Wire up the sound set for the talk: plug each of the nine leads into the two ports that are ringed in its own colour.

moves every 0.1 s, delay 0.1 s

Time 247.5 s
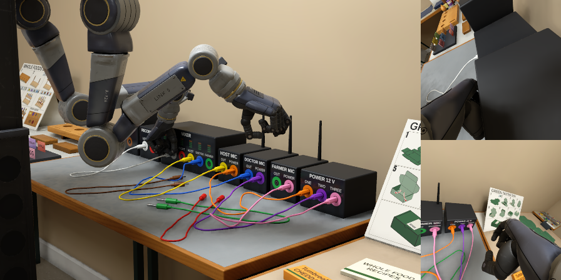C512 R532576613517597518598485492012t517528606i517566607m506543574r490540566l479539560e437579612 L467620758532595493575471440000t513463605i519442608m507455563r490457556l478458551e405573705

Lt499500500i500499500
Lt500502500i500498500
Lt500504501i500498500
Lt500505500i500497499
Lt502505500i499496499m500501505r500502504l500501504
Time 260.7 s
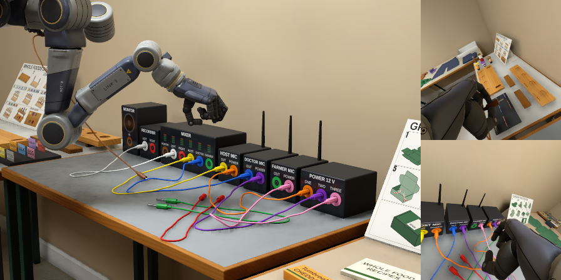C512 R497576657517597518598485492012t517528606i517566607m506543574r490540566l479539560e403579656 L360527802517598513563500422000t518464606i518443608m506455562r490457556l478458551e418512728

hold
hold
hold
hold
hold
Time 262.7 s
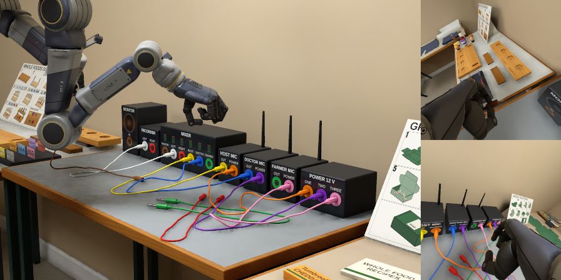C512 R497577657516597518598485492012t517528606i517566607m506543574r490540566l479539560e403579656 L392582798528596500562482424000t516464605i519443608m506455562r490457556l478458551e397543700

L524544498496500497500
L524544498496500498500
L523543498497500497500
L520538498498500497500
L518532498498500498500
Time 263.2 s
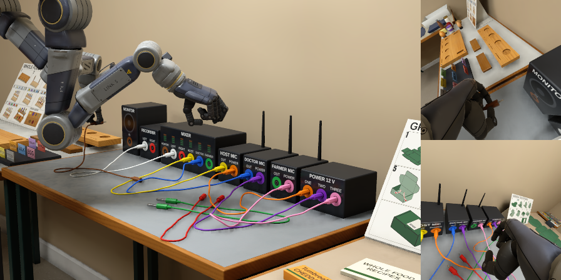C512 R497576657517597518598485492012t517528606i517566607m506543574r490540566l479539560e403579656 L406606796533594493561473425000t516464605i519443608m506455562r490457556l478458551e395547702

L513523499498500499500
L507514499499500499500
L502506500
hold
L499500500t504478486
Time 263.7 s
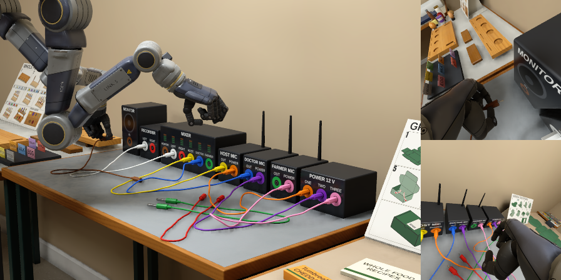C512 R497576657517597518598485492012t517528606i517566607m506543574r490540566l479539560e403579656 L411615796534594491561471426000t516464605i519443608m506455562r490457556l478458551e395549704

hold
hold
hold
hold
hold
L502501503
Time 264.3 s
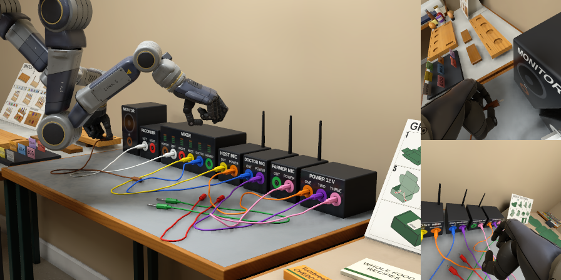C512 R497576657517597518598485492012t517528606i517566607m506543574r490540566l479539560e403579656 L411615796534594491561471426000t516464606i519443608m506455562r490457556l478458551e395549704

L506504507499498500500
L512508511498496501500
L516510514498496501500
L516509515499496501500
L514507513
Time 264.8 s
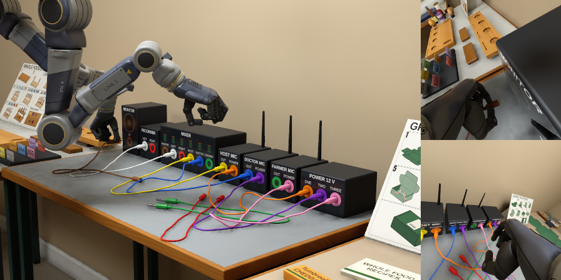C512 R497576657517597518598485492012t517528606i517566607m506543574r490540566l479539560e403579656 L418619802533594491565470430000t516464606i519443608m506455562r490457556l478458551e399549712

L509504508500498500500
L504501505
L504499504e505496506
L505499504
L505499504500498500500
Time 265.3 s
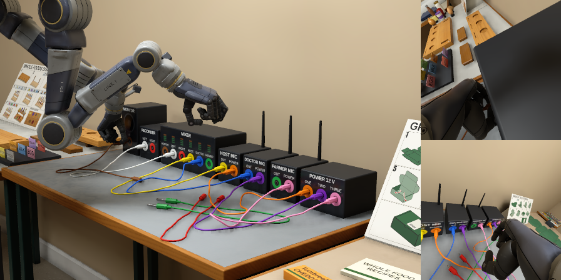C512 R497576657517597518598485492012t517528606i517566607m506543574r490540566l479539560e403579656 L423621805533594491567470432000t516464606i519443608m506455562r490457556l478458551e402548717

L504499503499495501500
L505499503499493501500
L506499504498492501500
L507499504498492502500
L508498505499492502500
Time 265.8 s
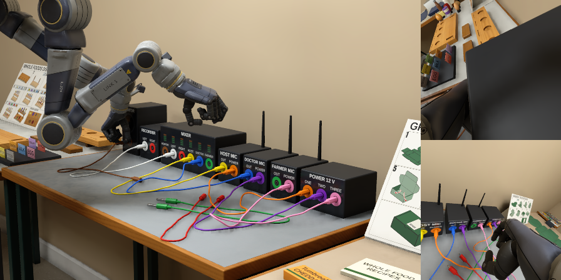C512 R497576657517597518598485492012t517528606i517566607m506543574r490540566l479539560e403579656 L425620806531595493576471442000t514464605i518443608m506455562r490457556l478458551e404546722

L509498506499493501500
L511498506499494501500
L511498506
L510498506500499500500t509478487
L510497505t509478485i506524482
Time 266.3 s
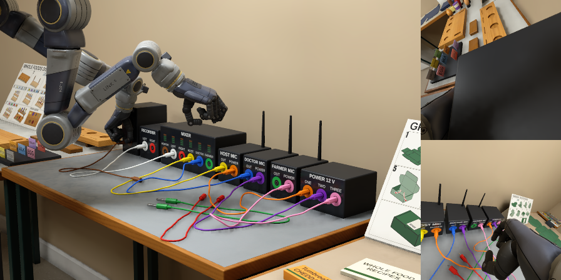C512 R497576657517597518598485492012t517528606i517566607m506543574r490540566l479539560e403579656 L426621808529596494582472450000t512463605i518443608m506455562r490457556l478458551e406545726

hold
hold
hold
L504498502
L500499500500501499500t507483490i504519487
L499500499499500500500t502494497i501507497
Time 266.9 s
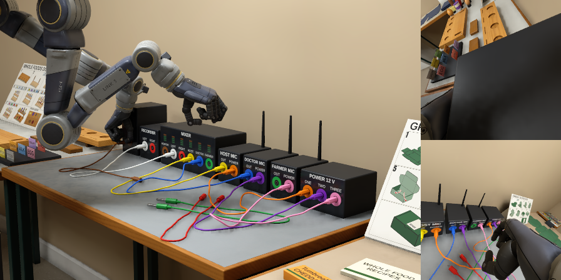C512 R497576657517597518598485492012t517528606i517566607m506543574r490540566l479539560e403579656 L426621808529595494582472450000t512463605i518443608m506455562r490457556l478458551e406545726

Lt500501500i500499500
Lt500502500i500498500
Lt500503501i500497500
L500500500t500505502i500497500
Lt503506501i499495500m500501505r500502504l501502503
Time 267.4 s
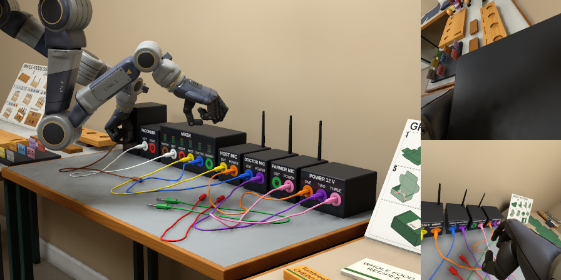C512 R497576657517597518598485492012t517528606i517566607m506543574r490540566l479539560e403579656 L426621808529595493582472450004t511467606i518439608m506455562r490457556l478458551e406545726

Lt504503500i499496499m500501506r500501503l500501503
Lt504501499i499499499m500500507r500502506l501502506
Lt503499500m500500506r500501504l500501503
Li500501500m500500505r500500504l501502503
Lt502500500m500500502r500500502l501501503e495507501
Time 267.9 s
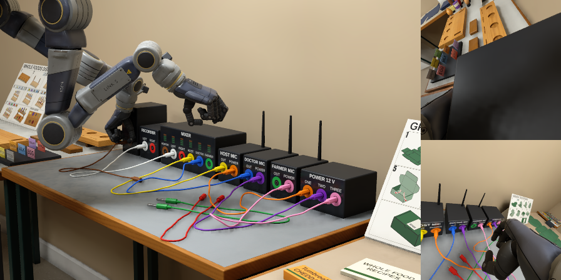C512 R497576657517597518598485492012t517528606i517566607m506543574r490540566l479539560e403579656 L426621808529595493582472450009t516470606i518436608m506456572r490459562l478460556e406545726

Lm500500502r500500502e488517502
Lr500500502e484522503
Lr500500502e483522505
Lt502500500r500501501e483521507
Ll500500501e483519508
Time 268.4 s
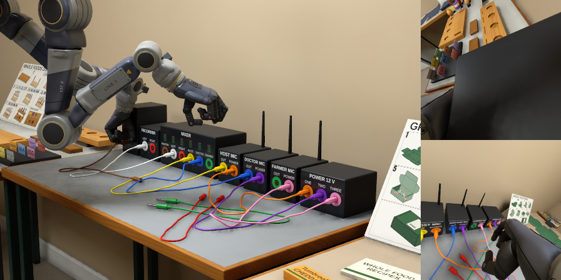C512 R497576657517597518598485492012t517528606i517566607m506543574r490540566l479539560e403579656 L426620808529596493582472450009t517470606i518436608m506457574r490459566l479461559e398555727

Le483517509
Le483516510
Lt502502501i500498500e484515511
L499497500
L498494499
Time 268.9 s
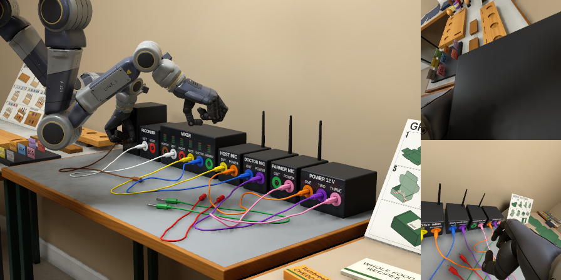C512 R497576657517597518598485492012t517528606i517566607m506543574r490540566l479539560e403579656 L426621808529596493582472450010t518471607i518435608m506457574r490460566l479461560e389563732

L495487496t501502500
L491482492
L486478485500502500500t499501500
L482476477500505501500t499500500
L482477466501510501500t499499500
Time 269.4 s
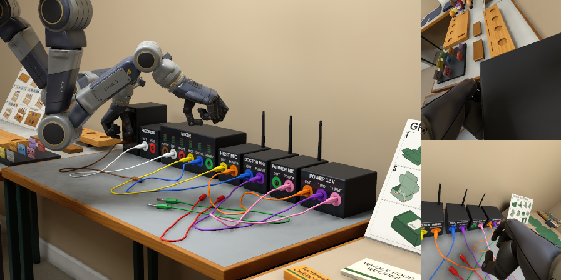C512 R497576657517597518598485492012t517528606i517566607m506543574r490540566l479539560e403579656 L422612803529595493581472448013t518473607i518434608m506456574r490460566l479461560e385566725

L484480456503516502500
L488483447504522502500
L492486442504526502500
L498489440504529501500
L503492440505532501500
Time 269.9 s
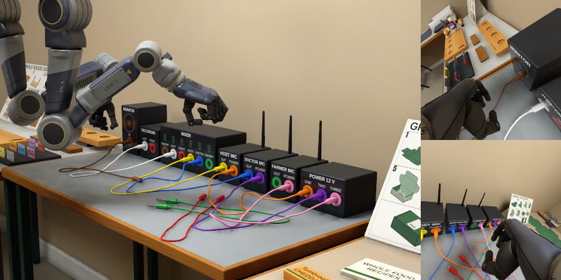C512 R497576657517597518598485492012t517528606i517566607m506543574r490540566l479539560e403579656 L415602776523597490557479420012t518472607i518434608m506456574r490460566l479461560e354577720

L509495441505534500500e457508536
L515499442505536500500e473504534
L518504443506536499500
L522508445506536498500
L526516449505536497500
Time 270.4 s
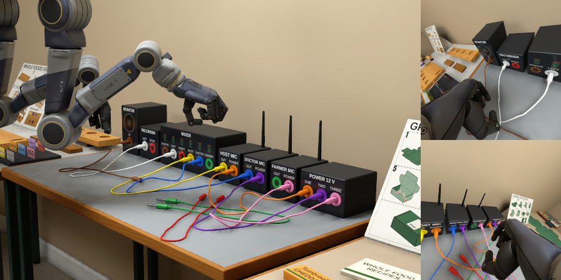C512 R497576657516597518598485492012t517528606i517566607m506543574r490540566l479539560e403579656 L422601745517598489496490401012t518472607i518434608m506456574r490460566l479461560e340579735

L529523455504535496500
L529527463503532495500
L527527469502527495500
L520522478501520496500
L513514486501513497500
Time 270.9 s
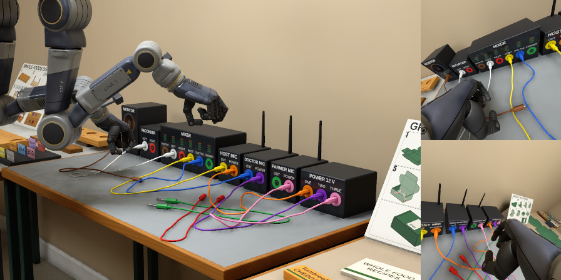C512 R497576657517597518598485492012t517528606i517566607m506543574r490540566l479539560e403579656 L437614723516598486441498419012t518472607i518434608m506456574r490460566l479461560e340579736

L506507494500506498500
L502502498500502499500
hold
hold
hold
hold
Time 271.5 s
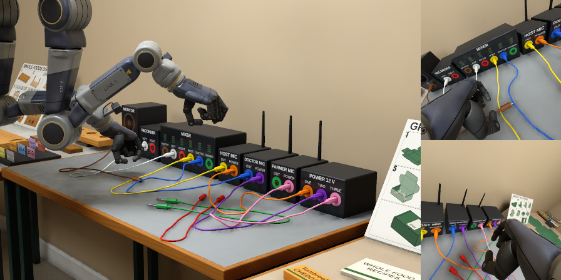C512 R497576657517597518598485492012t517528606i517566607m506543574r490540566l479539560e403579656 L439617721517598486434500425012t518472607i518434608m506456574r490460566l479461560e340579736

L500503499
L503507497
L507513494500499500500
L509518492
L508519493500499500500
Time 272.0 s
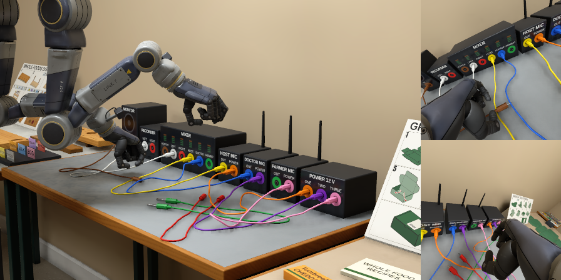C512 R497576657517597518598485492012t517528606i517566607m506543574r490540566l479539560e403579656 L442622719517598486435500424012t518472607i518434608m506456574r490460566l479461560e342579733

L505516496e506500498
L501513498
L499511500
L498507499
L499504500t500496500i500504500
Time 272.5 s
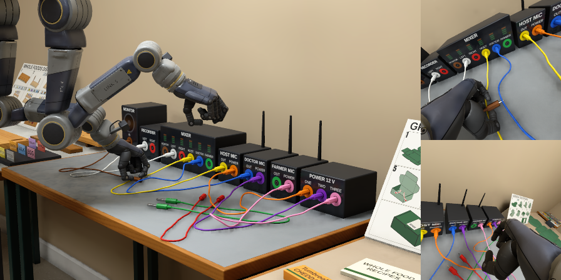C512 R497576657517597518598485492012t517528606i517566607m506543574r490540566l479539560e403579656 L444629717517598486436500424012t518472607i518434608m506456574r490460566l479461560e344579732

Lt500495500i500505500
Li501505500
Li501505500
Lt500499500i501505500
Lt500498500i500505500
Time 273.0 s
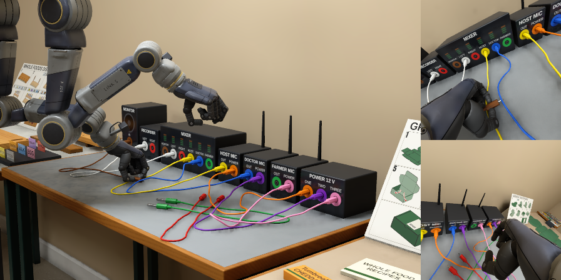C512 R497576657517597518598485492012t517528606i517566607m506543574r490540566l479539560e403579656 L444630718517598486436500424004t518467607i519441608m506456574r490460566l479461560e344579732

Lt500497498i500505498
Lt502486492i503514491m500500497r500499498l500499498
Lt503477485i505522484r500500497l501500497
Lt504475483i506523482m500500497r500500497l501500497
Lm500500497r500500497l501499497
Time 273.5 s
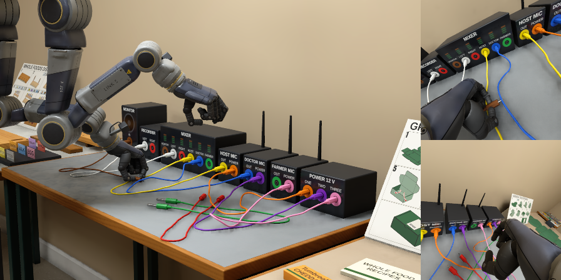C512 R497576657517597518598485492012t517528606i517566607m506543574r490540566l479539560e403579656 L444630717517598486436500424000t518465606i519443608m506456571r490460563l479461557e344579732

L497499501m500500497r500500497l501500497
L495498503t503476484m500500497r500500497l500500498
L493494505i506524482m500500497r500500497l500500498
L491489507
L489481509499499500500t503475483m500500497r500499498l500499498
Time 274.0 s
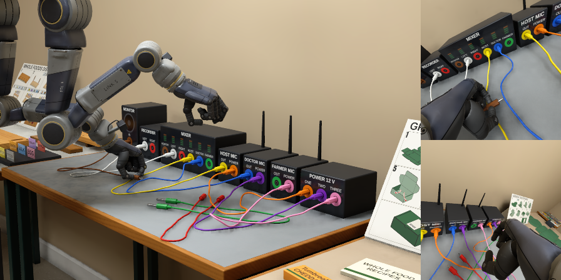C512 R497576657517597518598485492012t517528606i517566607m506543574r490540566l479539560e403579656 L442627720517598486436500424000t519464606i518443608m507456566r490460559l479460553e341579735

L490475512499498501500
L492473518497493503500
L495474523495488504500i506525481m500499498r499499499l500499499
L498480528494481504500
L500488531493475504500
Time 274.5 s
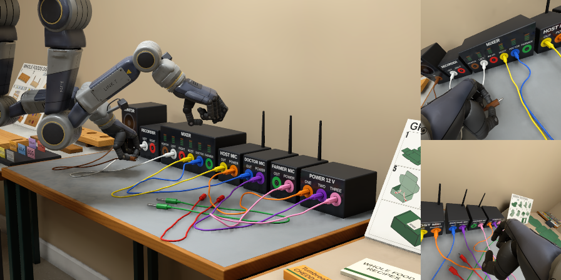C512 R497576657517597518598485492012t517528606i517566607m506543574r490540566l479539560e403579656 L438615730515597482451491413000t519464606i518443608m507455563r490458557l478459551e342579734

L502494530492470503500r500499499l500499499
L503498528493466502500
L504500525494465502500
L504502523494465501500e529493478
L505503521495465500500
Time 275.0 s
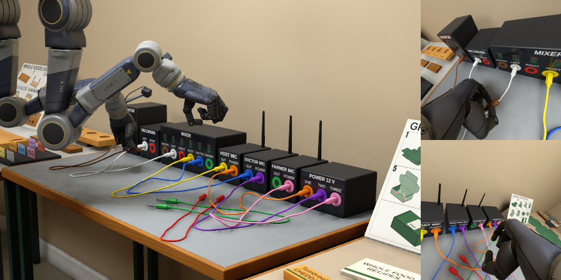C512 R497576657517597518598485492012t517528606i517566607m506543574r490540566l479539560e403579656 L441613745523595480511477403000t519464606i518443608m507455563r490458556l478458551e355577723

L505503519496466499500
L505502517497469498500
L504502514497474498500
L502502511498481499500
L501501507499488499500
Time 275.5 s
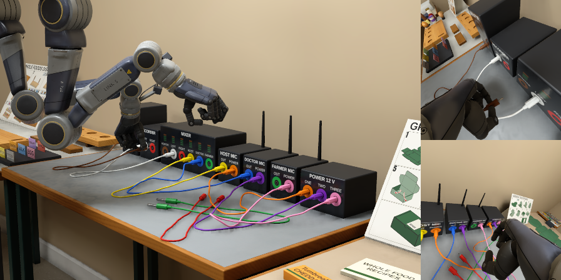C512 R497576657517597518598485492012t517528606i517566607m506543574r490540566l479539560e403579656 L445615754534594489557471423000t519464606i518443608m507455563r490458556l478458551e368572718

hold
L499499501500499500500
hold
hold
L502502503
L506505506500501499500
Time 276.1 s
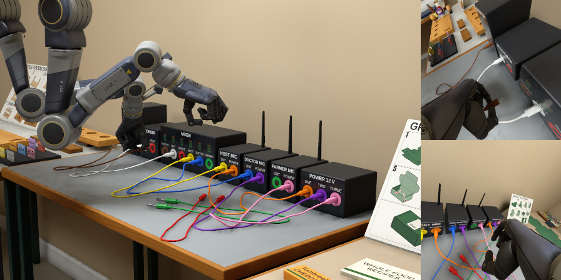C512 R497576657517597518598485492012t517528606i517566607m506543574r490540566l479539560e403579656 L445615755534593491561470426000t519464606i518443608m507455563r490458556l478458551e370572717

L512508511501502499500
L516509514501503500500
L516508514501503500500
L514506512500502499500
L509503509
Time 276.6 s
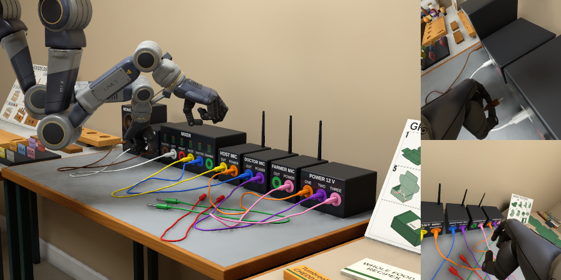C512 R497576657517597518598485492012t517528606i517566607m506543574r490540566l479539560e403579656 L453620761534593490557471424000t519464606i518443608m507455563r490458556l478458551e378569719

L504501506
L503500504
L504499504
L504499504500498500500
L504499504500495501500
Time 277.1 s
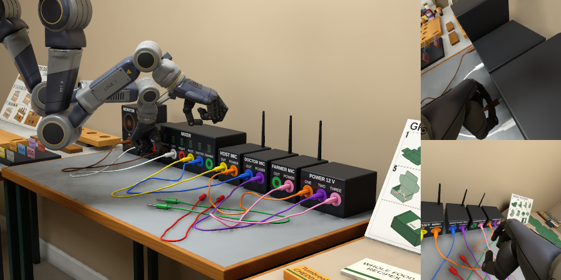C512 R497576657517597518598485492012t517528606i517566607m506543574r490540566l479539560e403579656 L456621764535593490557470424000t519464606i518443608m507455563r490458556l478458551e381567720

L505498504499493501500
L506498504498492502500
L506498504498491502500
L507498505499492501500
L508498505499492501500
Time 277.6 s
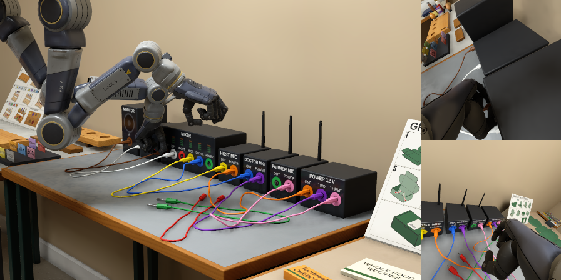C512 R497576657517597518598485492012t517528606i517566607m506543574r490540566l479539560e403579656 L459620765532594492568471433000t517464606i518442608m507455563r490458556l478458551e389562722

L510498506499493501500
L510498507499496500500
L510497507
hold
L509498506
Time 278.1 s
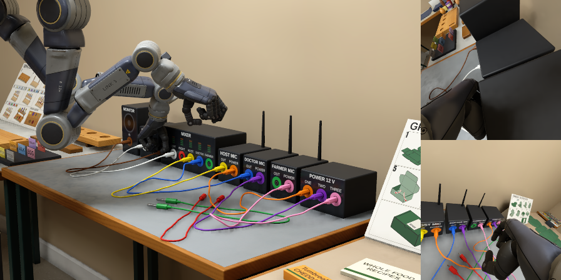C512 R497576657517597519598485492012t517528606i517566607m506543574r490540566l479539560e403579656 L460620766531595493574472439000t514463605i518442609m507455563r490458556l478458551e393559724

L509498506
hold
R502500501 L508498505
R505501497 L504499503
R510501492 L500499500500500500500t506482488i505521486r500499500
R515500486 L499500500t502493496i502508496r500499500
